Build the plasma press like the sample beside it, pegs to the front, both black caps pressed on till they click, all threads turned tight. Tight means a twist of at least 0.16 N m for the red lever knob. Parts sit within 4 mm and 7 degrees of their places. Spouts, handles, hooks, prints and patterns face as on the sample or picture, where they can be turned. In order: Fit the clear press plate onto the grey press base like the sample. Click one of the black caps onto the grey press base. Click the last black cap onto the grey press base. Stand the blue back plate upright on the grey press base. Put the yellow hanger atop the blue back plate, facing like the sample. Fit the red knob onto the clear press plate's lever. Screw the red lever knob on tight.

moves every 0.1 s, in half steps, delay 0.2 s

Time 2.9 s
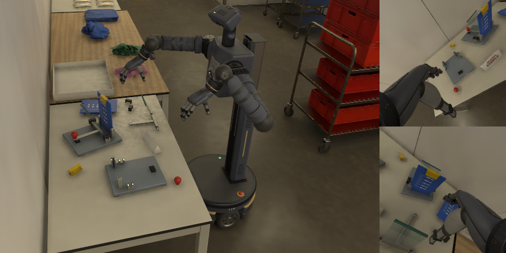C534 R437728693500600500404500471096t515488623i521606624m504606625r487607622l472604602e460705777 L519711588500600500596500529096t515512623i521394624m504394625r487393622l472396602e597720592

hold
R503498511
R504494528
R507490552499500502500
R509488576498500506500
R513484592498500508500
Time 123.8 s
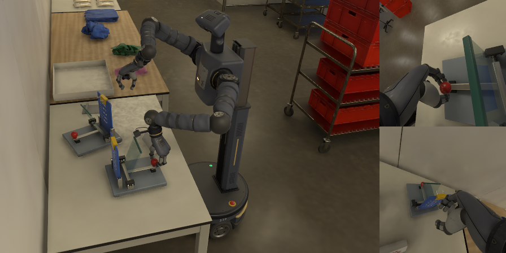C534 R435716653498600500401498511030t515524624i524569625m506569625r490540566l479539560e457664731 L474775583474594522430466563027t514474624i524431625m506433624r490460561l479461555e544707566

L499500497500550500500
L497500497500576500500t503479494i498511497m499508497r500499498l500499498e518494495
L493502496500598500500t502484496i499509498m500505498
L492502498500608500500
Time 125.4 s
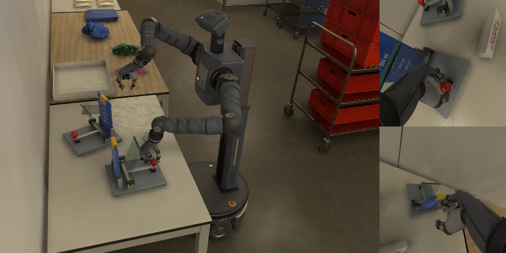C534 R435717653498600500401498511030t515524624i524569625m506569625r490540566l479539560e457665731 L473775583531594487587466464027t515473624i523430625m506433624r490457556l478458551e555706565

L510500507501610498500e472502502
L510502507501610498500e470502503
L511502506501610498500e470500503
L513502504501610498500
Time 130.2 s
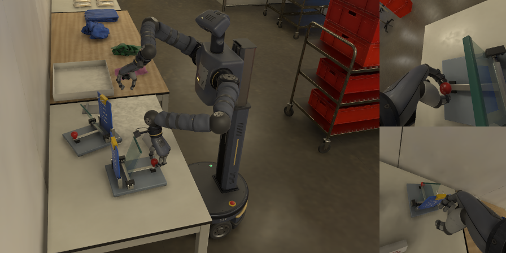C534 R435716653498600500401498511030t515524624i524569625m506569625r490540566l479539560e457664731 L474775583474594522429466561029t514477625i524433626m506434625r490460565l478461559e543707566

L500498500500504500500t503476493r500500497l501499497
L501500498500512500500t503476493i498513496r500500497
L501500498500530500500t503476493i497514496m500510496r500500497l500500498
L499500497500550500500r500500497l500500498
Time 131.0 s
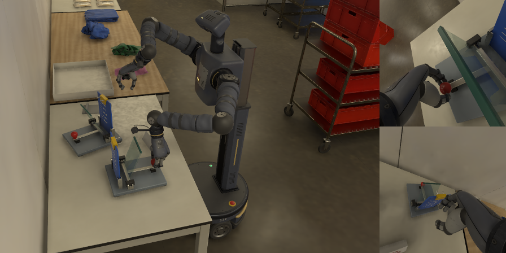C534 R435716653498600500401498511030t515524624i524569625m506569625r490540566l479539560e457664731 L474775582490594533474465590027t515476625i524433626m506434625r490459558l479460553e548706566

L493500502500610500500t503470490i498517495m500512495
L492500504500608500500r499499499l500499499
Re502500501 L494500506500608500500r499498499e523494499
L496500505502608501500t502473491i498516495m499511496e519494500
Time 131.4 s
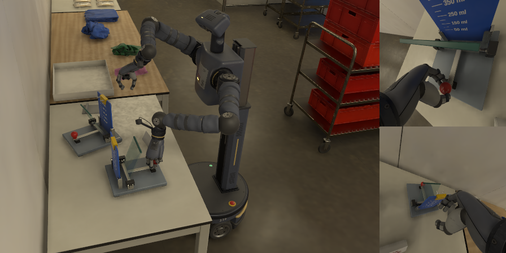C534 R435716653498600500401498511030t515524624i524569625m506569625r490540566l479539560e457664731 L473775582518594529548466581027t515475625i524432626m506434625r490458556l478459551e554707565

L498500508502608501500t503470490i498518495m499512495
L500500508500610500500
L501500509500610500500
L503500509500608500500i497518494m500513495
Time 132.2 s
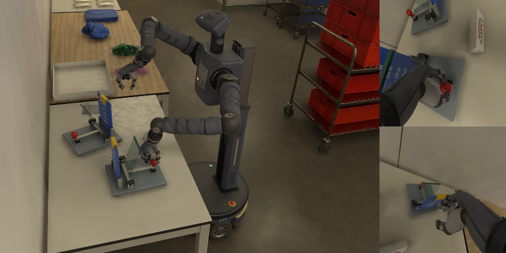C534 R435716653498600500401498511030t515524624i524569625m506569625r490540566l479539560e457664731 L473775583528594480578466447027t514475625i524433626m506434625r490457556l478458551e553706565

L511500506501608498500e470502503
L513500504501610498500e470500503
L514500502501610498500
L513500500499608497500
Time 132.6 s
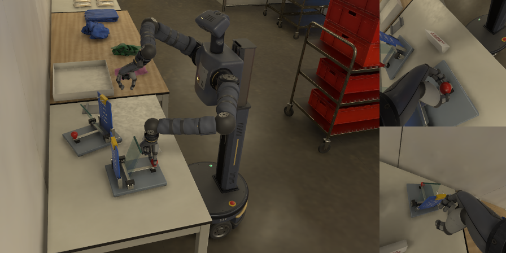C534 R434716653498600500401498511030t515524624i524569625m506569625r490540566l479539560e457665731 L473775584504594466514466407027t514475625i524433626m506434625r490457556l478458551e547707566

L513500498499608497500
L512500495501610498500e476496503
L510500495501610496500e480492504
L508500494499604497500e484494503
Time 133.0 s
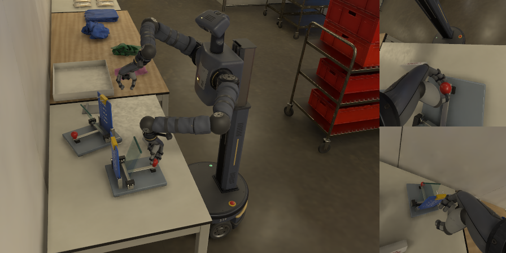C534 R435716653498600500401498511030t515524624i524569625m506569625r490540566l479539560e457665731 L474775583477594473442465426027t514475625i524433626m506434625r490457556l478458551e542707567

L506500494499586497500
L506500495499564497500t504477493i498513496m500509496
L503500497500534500500t501492498i499504499m500503499
L503500497500512500500t500501500i500499500m500499500
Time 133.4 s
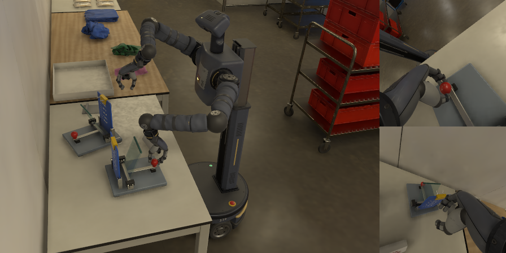C534 R435716653498600500401498511030t515524624i524569625m506569625r490540566l479539560e457665731 L474775583467594492409466477027t514476625i524433626m506434625r490457556l478458551e540706567

Lt499502500i500498500m500498500
L500500500498494499500t500502500i500497500m500496500
L499500502500474500500t500502500i500495500m500495500
L499500504500450500500t501505500i500493500m500493500r500502504l500502504
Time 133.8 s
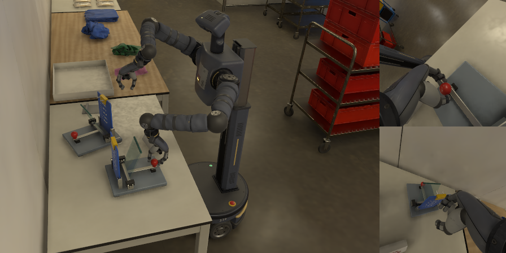C534 R435716653498600500401498511030t515524624i524569625m506569625r490540566l479539560e457665731 L474775583466594493408466481033t514479625i524431626m506432625r490457556l478458551e540706567

L499498504500424500500t501504500i500495500r500501504l500501503
L496498505500402500500t501501500r500502506l501502505e509500497
L494500506500392500500r500500504l501500503
L494500505500392500500i499500500r500500504l500500503
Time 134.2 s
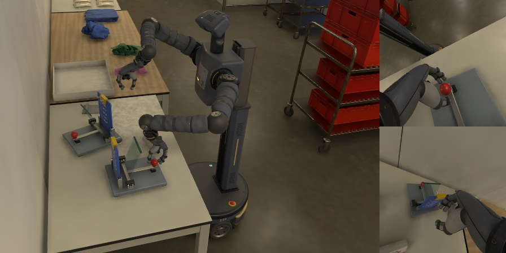C534 R435716653498600500401498511030t515524624i524569625m506569625r490540566l479539560e457665731 L474775583475594477431466436043t515483625i524424626m506425625r490459560l478460555e541707567

L495500503500392500500r500500502l500500502e527498494
L493498502499390502500r500500502
L493498502499390502500l501500501
L494500498500392500500r500500501l501500501
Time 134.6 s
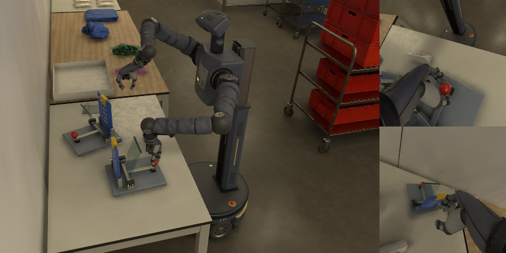C534 R435716653498600500401498511030t515524624i524569625m506569625r490540566l479539560e457665731 L474775583500594465500465406043t515482625i523424626m506425625r490459564l478460558e546707566

L495500496500392500500r500501501e531496495
L495500496500390500500l500501501
L495500496500390500500
L497500495500392500500
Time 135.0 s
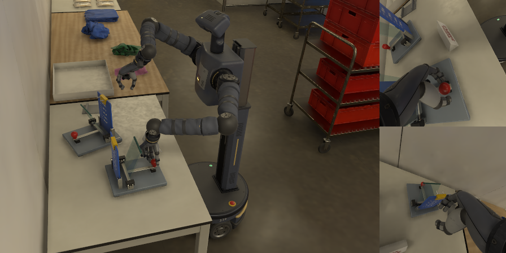C534 R435716653498600500401498511030t515524624i524569625m506569625r490540566l479539560e457665731 L473775583526594477569465437043t515482625i523424626m506425625r490460566l479461559e552707565

L500500494499392502500e520494498
L500500494499390502500
L500498494500390500500
L502500494500390500500
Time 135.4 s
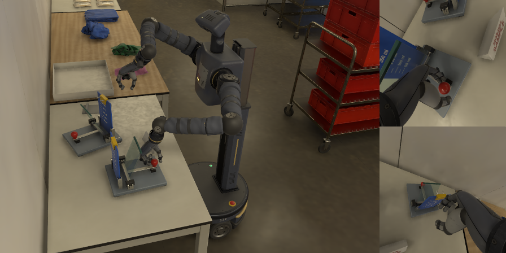C534 R435716653498600500401498511030t515524624i524569625m506569625r490540566l479539560e457665731 L473775583534594499594466497043t515482625i523424626m506425625r490460566l478461560e556707565

Re502500501 L504500495500390500500e489496501
L505500497500390500500
L505498497500390500500
L505498497500390500500
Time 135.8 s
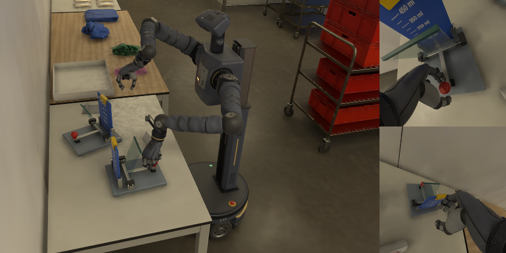C534 R435716653498600500401498511030t515524624i524569625m506569625r490540566l479539560e457665731 L474775582521594527558466574043t515482625i523424626m506425625r490460566l478461560e555706565

L504500499500390500500e466498502
L506500500501390498500
L506500502501392498500
L507500504500396500500t500495500i500505500m500504500e468502502
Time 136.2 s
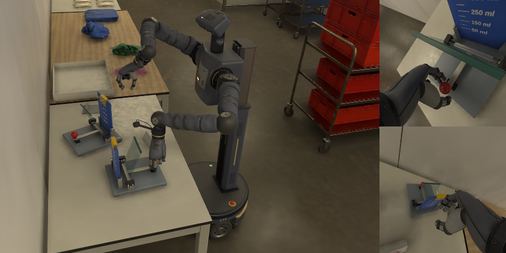C534 R435716653498600500401498511030t515524624i524569625m506569625r490540566l479539560e457664731 L474775582494594534485465593043t515482625i523424626m506425625r490460566l478461560e549706566

L505500504498412499500t500487500i500513500m500512500e476500503
L503498503498436499500t500492498i500504499m500504499
L502500501500466500500t500499500i500503500m500502500
L500500500t502490498i499507499m500504499
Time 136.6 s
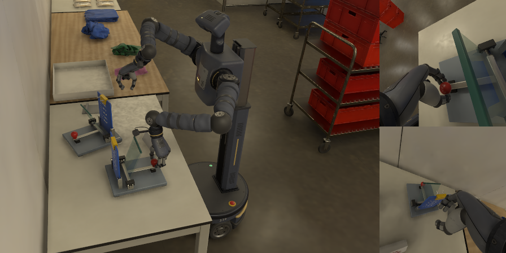C534 R435716653498600500401498511030t515524624i524569625m506569625r490540566l479539560e457665731 L474775583475594523432466565030t514476625i524431626m506432626r490460566l478461560e544707566

Lt503479495i499513497m500510497r500500497l501499498
Lt504469490i498517495m499514495
Li498517495r500500497l501499497
L500500500500504500500t504470489r500500497
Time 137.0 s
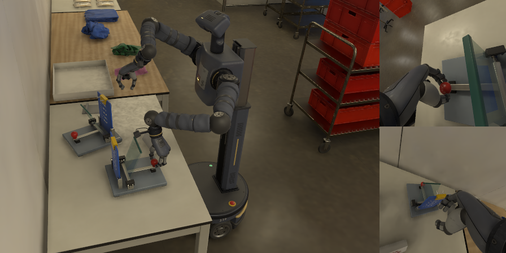C534 R435716653498600500401498511030t515524624i524569625m506569625r490540566l479539560e457665731 L474775583474594522429466562027t514475625i524432626m506433625r490460564l479460558e543707566

L500500500500510500500l501500498
L501500498500528500500r500500497l500500498
L499500497500550500500l500500498
L497500497500576500500t505470490r500499497l500500498e518494495
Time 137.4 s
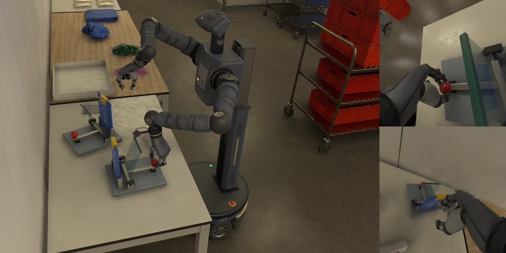C534 R435716653498600500401498511030t515524624i524569625m506569625r490540566l479539560e457665731 L474775583477594525436466569027t514474624i525432626m506434625r490460561l479460555e544707566

L495500496502596501500
L492500498502604501500r500499498l500499498
L492500500500608500500
Re502500501 L492500504500608500500e528494496
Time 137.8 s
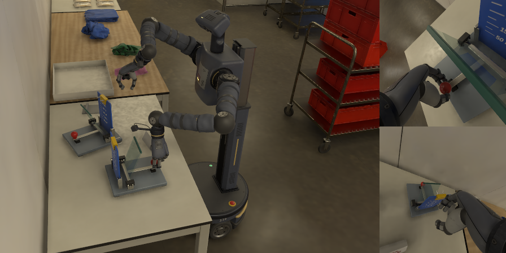C534 R435716653498600500401498511030t515524624i524569625m506569625r490540566l479539560e457665731 L474775582497594535492465593027t515474624i525432626m506434625r490459558l478460553e549706565

L492500504500608500500r500499499l500499499
L494500506500608500500
L496500505500606500500
L498500508500606500500t503471490i497518494r499499499
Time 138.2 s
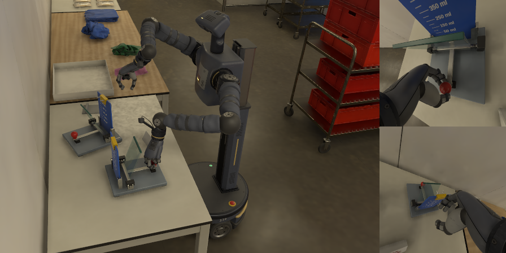C534 R435716653498600500401498511030t515524624i524569625m506569625r490540566l479539560e457665731 L473775582523594526562466570026t515474624i525432626m506434625r490458556l478458551e555706565

L500500508502608501500e507498498
L501500509502608501500e501498498
L503500509500608500500e492500498
L503500509500608500500e485502500
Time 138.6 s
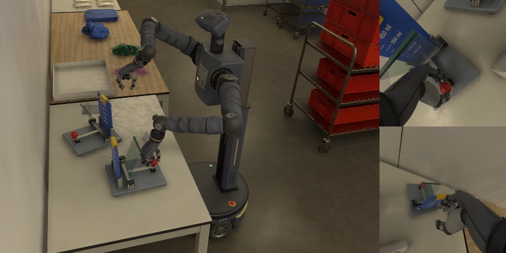C534 R435716653498600500401498511030t515524624i524569625m506569625r490540566l479539560e457664731 L473775583534594501594466504026t515474624i524432626m505434625r489457556l478458551e556706565

L505500510501608498500e481502500
L508500509501608498500e475502500
L508500507501608498500e472502502
L511500506501608498500e472504504
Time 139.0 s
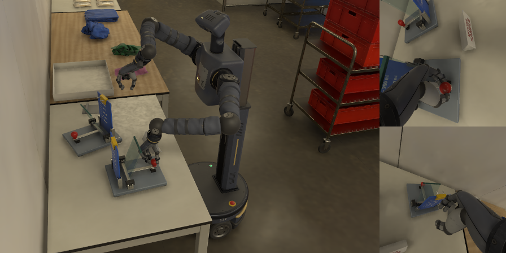C534 R434717653498600500401498511030t515524624i524569625m506569625r490540566l479539560e457665731 L473775583524594476568466435026t514474624i524432626m505434625r489457556l478458551e552707565

L511500504501608498500e472504504
L512500502501608498500e472500504
L513500500501604498500e474498504
L513500500501586498500e478498504
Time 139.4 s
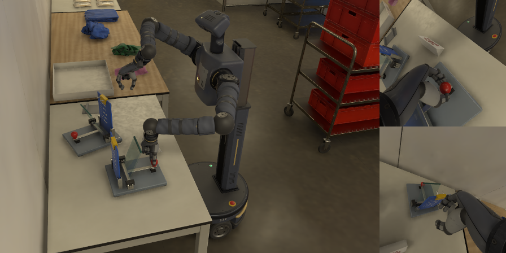C534 R434716653498600500401498511030t515524624i524569625m506569625r490540566l479539560e457665731 L473775583499594466500466406026t515474624i524432626m505434625r489457556l478458551e546707566

L511500499499564497500
L509500499499536497500
Lt497470489
hold
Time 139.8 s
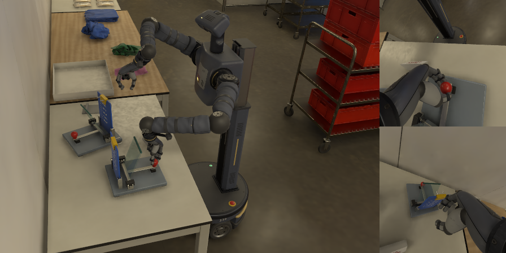C534 R434717653498600500401498511030t515524624i524569625m506569625r490540566l479539560e457665731 L473776584483594470458466416026t520475625i523432626m505436625r489457556l478458551e543707566

Lt494470490m501509496
L509500499499502497500
L509500499499514497500
L509500499499526497500t494470489
